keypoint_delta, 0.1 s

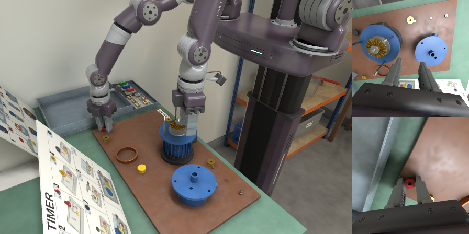R -258 607 794, 0 100 1, 95 0 -31, 26. L 47 427 572, -1 100 0, 27 1 -96, 40. Base. Camera 639, 2 57 82, 100 -3 0

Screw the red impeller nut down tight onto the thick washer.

R500500500524501492475500508 L511503451493499497510500500 B500500500
